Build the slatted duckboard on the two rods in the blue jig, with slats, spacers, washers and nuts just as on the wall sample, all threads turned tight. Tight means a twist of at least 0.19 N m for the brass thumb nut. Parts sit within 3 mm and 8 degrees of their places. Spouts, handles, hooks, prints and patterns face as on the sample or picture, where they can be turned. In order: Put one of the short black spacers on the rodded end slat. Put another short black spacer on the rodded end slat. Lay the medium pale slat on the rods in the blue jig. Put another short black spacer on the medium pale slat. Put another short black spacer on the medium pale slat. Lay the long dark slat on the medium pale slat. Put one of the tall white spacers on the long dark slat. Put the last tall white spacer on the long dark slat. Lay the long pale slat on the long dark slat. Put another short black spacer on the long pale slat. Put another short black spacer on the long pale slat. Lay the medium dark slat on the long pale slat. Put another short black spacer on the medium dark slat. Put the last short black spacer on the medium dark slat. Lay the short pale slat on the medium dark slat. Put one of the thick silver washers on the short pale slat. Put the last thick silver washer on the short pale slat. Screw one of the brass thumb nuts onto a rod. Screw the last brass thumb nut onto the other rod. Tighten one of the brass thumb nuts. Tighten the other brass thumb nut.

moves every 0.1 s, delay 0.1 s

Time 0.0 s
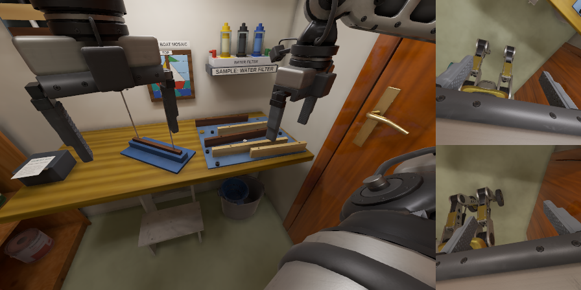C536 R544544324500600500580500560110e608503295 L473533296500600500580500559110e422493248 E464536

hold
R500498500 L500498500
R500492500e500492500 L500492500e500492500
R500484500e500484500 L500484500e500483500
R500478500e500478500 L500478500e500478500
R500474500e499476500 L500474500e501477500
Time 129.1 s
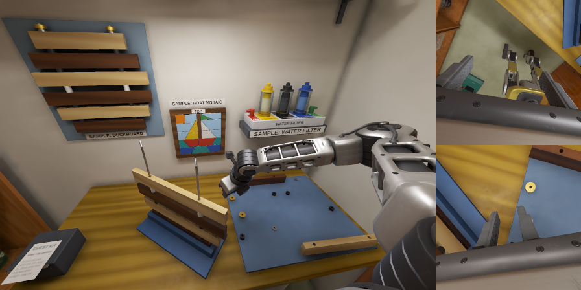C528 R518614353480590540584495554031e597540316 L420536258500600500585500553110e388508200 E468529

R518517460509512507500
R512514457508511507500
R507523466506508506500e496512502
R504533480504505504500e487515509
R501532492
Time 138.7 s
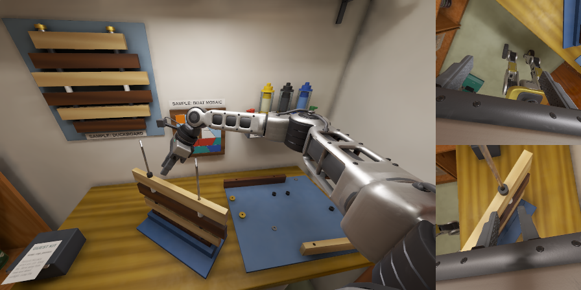C528 R463581353441580487478499598031e562536332 L420536258500600500585500553110e388508199 E468529

R550519513500509500500e545505489
R550519513500509500500
R550519514500510500500
R550519514499510500500
R549518514499509500500
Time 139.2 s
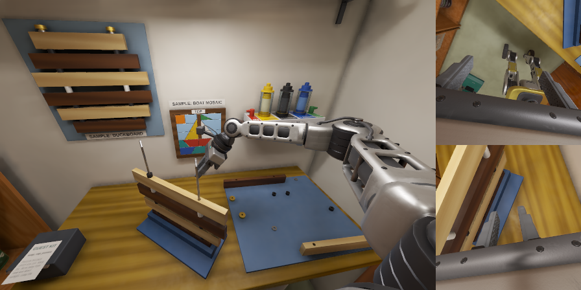C528 R490591360440580498496500600031e585540325 L420536258500600500585500553110e388508199 E468529

R549518514500509500500
R550518513500510499500
R550518514500510499500
R550519514500510500500
R550519514500510500500
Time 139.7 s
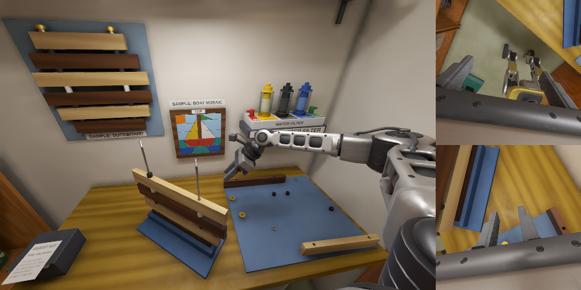C528 R517601368440580508514500599031e600541314 L420536258500600500585500553110e388508199 E468529

R550519514500510500500
R550518514500509500500
R550518514500509500500
R550518514500510500500
R551519513500510499500
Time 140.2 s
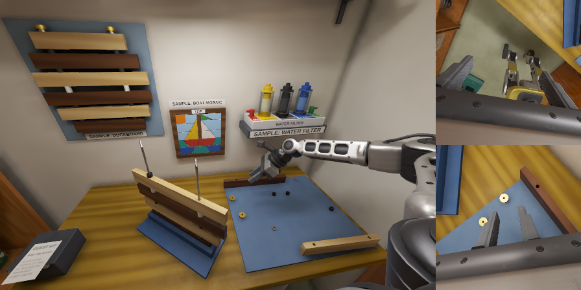C528 R544611376442580519531500595031e607540306 L420536258500600500585500553110e388508199 E468529

R551519513500510499500
R550519514500510500500
R548521514500509500500
R536530510500507500500
R522538506500505500500
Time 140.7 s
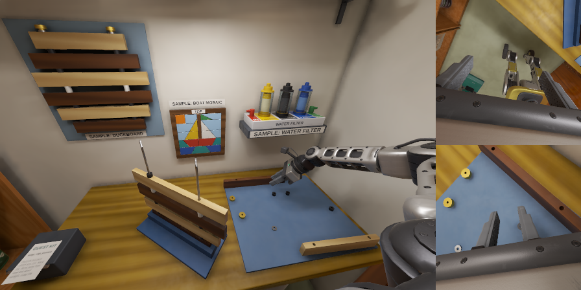C528 R569623383446580528547500588031e608542306 L420536258500600500585500553110e388508199 E468529

R510535503e488512511
R503524501
R499511501
hold
hold
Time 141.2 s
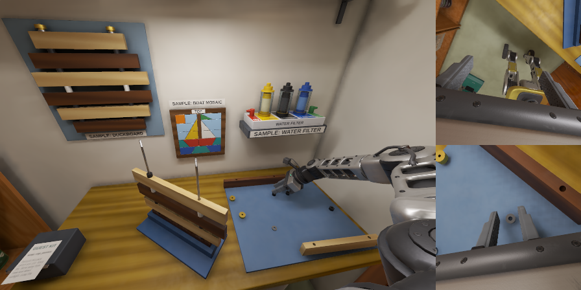C528 R571634383447580529549500587031e603547310 L420536258500600500585500553110e388507199 E468529

hold
R500508500
R500515499
R500516499
R500512500e497510499
R499507500
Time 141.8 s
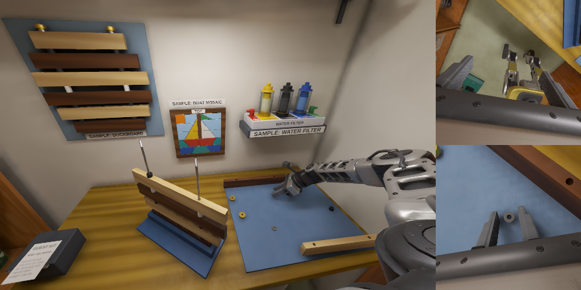C528 R571640383447580529549500587031e601551311 L420536258500600500585500553110e388507199 E468529

hold
hold
R500499500500500500468
hold
hold
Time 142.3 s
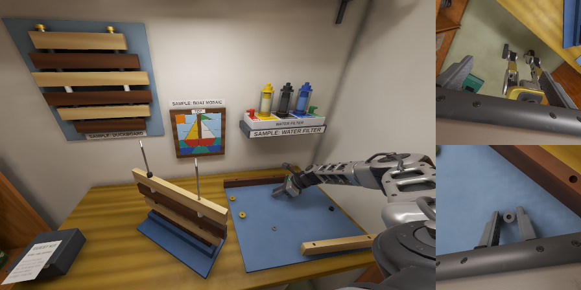C528 R571641383447580529549500587016e601551311 L420536258500600500585500553110e388507199 E468529

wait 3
R500492500
R500483500
R500468500
R498457499
R493452495500498500500
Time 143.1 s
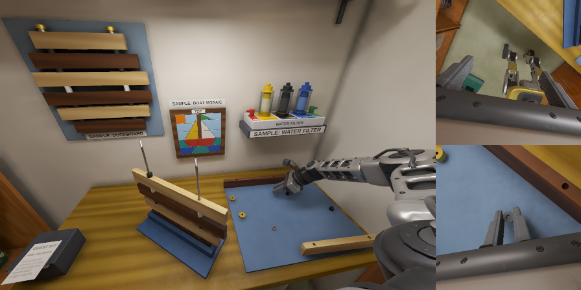C528 R571631383448580529549500587016e606544307 L420536258500600500585500553110e388507199 E468529

R486453490500496500500
R477458484500493500500
R470463479500491500500
R466467476500491501500
R465468476500491501500
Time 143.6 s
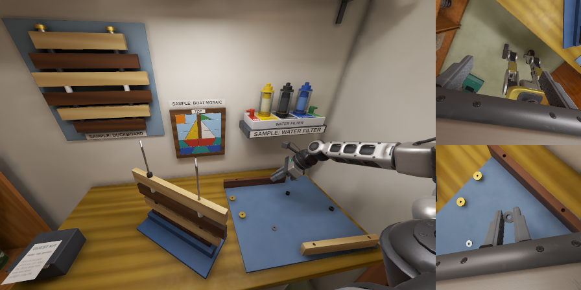C528 R560608375445580524539499592016e613536298 L420536258500600500585500553110e388507199 E468529

R465468475500490500500
R466467476499490500500
R466467476499491500500
R465467476500491501500
R465468475500490501500
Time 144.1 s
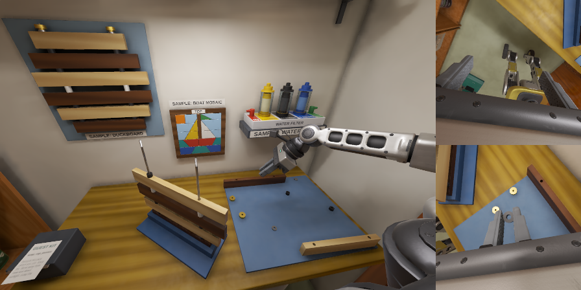C528 R542590362442580514523500597016e615533296 L420536258500600500585500553110e388507199 E468529

R466468475500490500500
R466467476500491500500
R466467476499491500500
R466468476499490500500
R465468475500490501500
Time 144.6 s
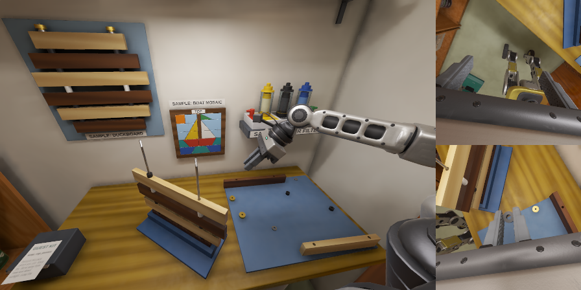C528 R524572348441580504506500600016e611535302 L420536258500600500585500553110e388507200 E468529

R465467475500491501500
R466467476500491500500
R466467476500490500500
R466468476499490500500
R467467476499491501500e469496527
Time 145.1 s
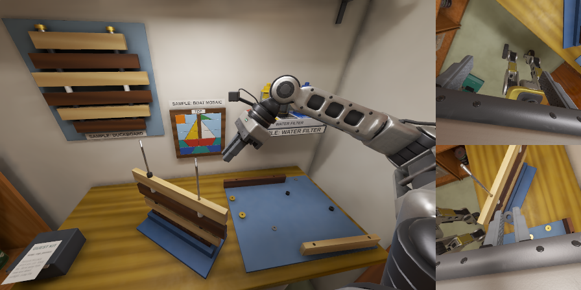C528 R505554335441580493488499599016e598538316 L420536258500600500585500553110e388507199 E468529

R467469476500491501500e467491524 Le500500500
R471477478500492500500
R476488482500493500500
R485500490
R495510497
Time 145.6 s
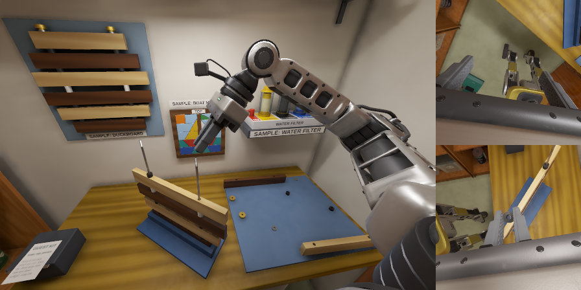C528 R490543324442580484473500596016e584535325 L420536258500600500585500553110e388507199 E468529

R499509499
R500503500
hold
hold
R500504500
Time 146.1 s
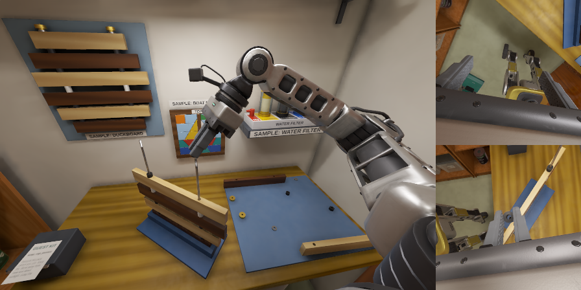C528 R489546323442580484473500596016e585536325 L420536258500600500585500553110e388507199 E468529

R500508500
R500511500
R500511501
R501511501
R501511500
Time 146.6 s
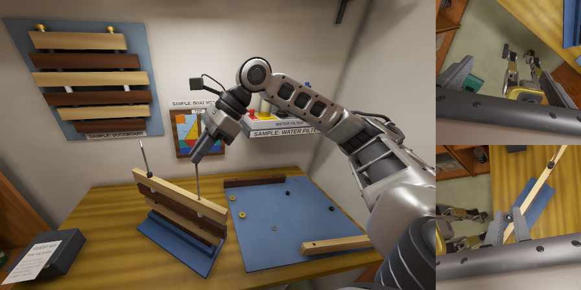C528 R490551324442580484473500596016e586538324 L420536258500600500585500553110e388507199 E468529

R500510500
R500509500
R500505500
R500502500
hold
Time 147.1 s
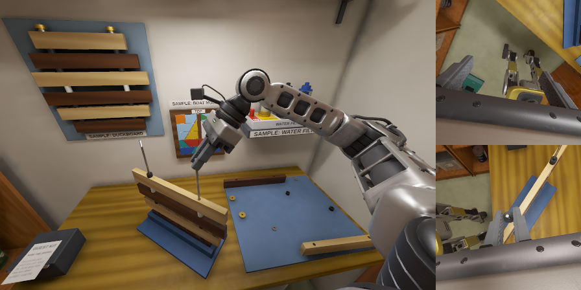C528 R490554323442580484473500596016e587539323 L420536258500600500585500553110e388507199 E468529

hold
R500505500
R500513500
R500525500
R500534500
R500540500
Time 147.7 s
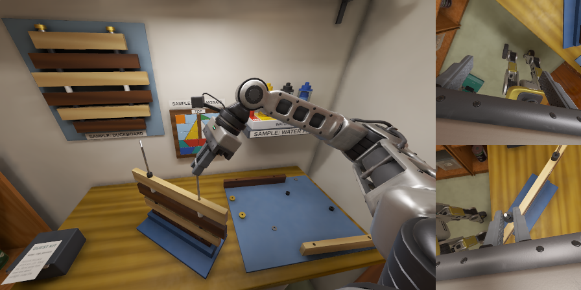C528 R489562324442580484473500596016e590542322 L420536258500600500585500553110e388507199 E468529

R500541500
R500535500
R501526500
R501517500
R500511500
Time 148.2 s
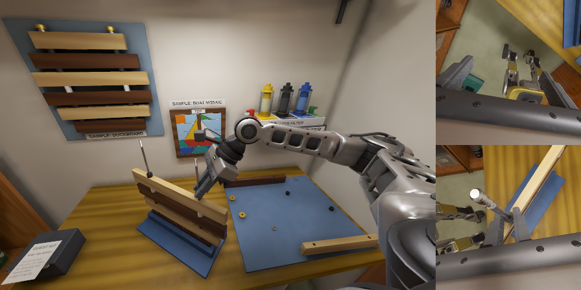C528 R490580323442580484473500596016e592546319 L420536258500600500585500553110e388507199 E468529

hold
hold
hold
R500500500500499500515
hold
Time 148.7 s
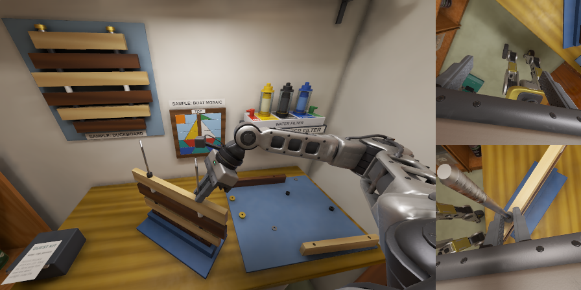C528 R490582323442580484473500596018e592547319 L420536258500600500585500553110e388507199 E468529

hold
hold
R504498501
R512496503
R524495508501501499515
R537496514502502498500
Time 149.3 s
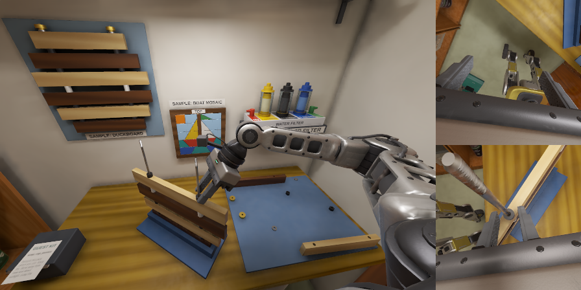C528 R493581324442580484473500596031e596545316 L420536258500600500585500553110e388507199 E468529

R544502522504504496500
R545511529508506494500
R544519532510507492500
R544521533511508491500
R543521534511508491500
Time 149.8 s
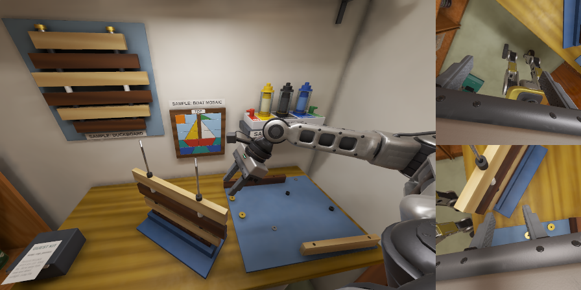C528 R516586338450586500482490598046e609538305 L420536258500600500585500553110e388507199 E468529

R543520533511508492500
R544520533511509492500
R544520533511509491500
R534515526508506493500
R517507512504503497500
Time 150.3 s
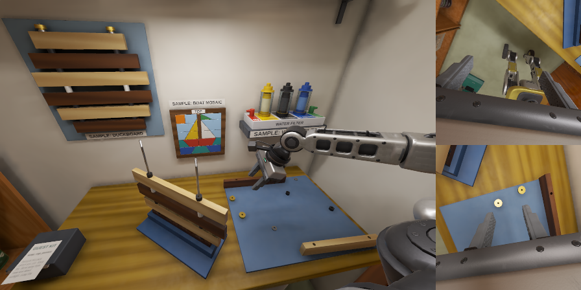C528 R539597356465591524494472596046e613534298 L420536258500600500585500553110e388507199 E468529

R504501503
hold
hold
hold
B500500501
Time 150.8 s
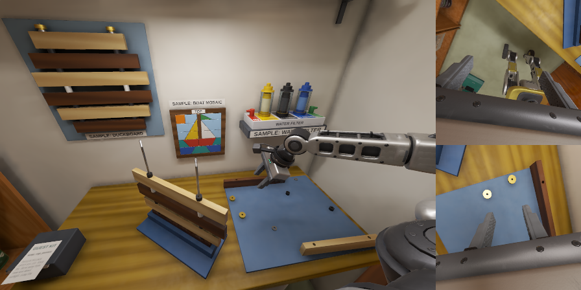C528 R541598358467590527495470595046e614533297 L420536258500600500585500553110e388507199 E468529

B500500511
B500500528
R499500500 L499500499 B500500545
R498500500 B500500554
B500500552
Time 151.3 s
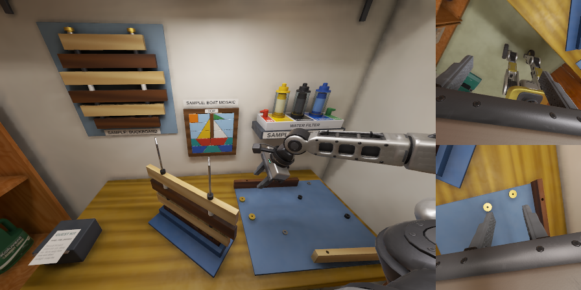C528 R541598358467590527495470595046e614533298 L419536258500600500585500553110e388508199 E468529

B500500541
B500500523
R501500500
R502500500 L501500501
hold
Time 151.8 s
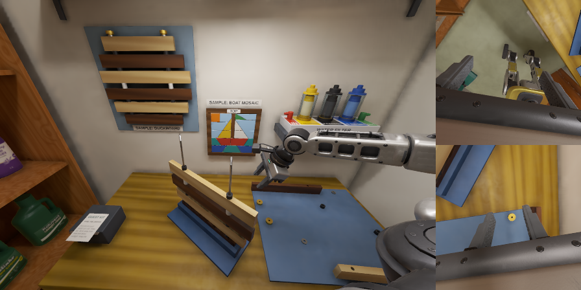C528 R541598358467590527495470595046e614533298 L420536258500600500585500553110e388507199 E468529

hold
hold
R518508514505503496500
R537516528509507493500
R545520533510508492500
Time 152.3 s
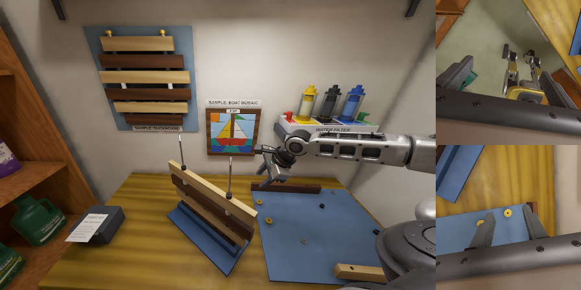C528 R549601364473590534498464593046e614533297 L420536258500600500585500553110e388507200 E468529

R545519533511508492500
R544519533511509491500
R544518533511509491500
R544518533511508492500
R542521531511508492500
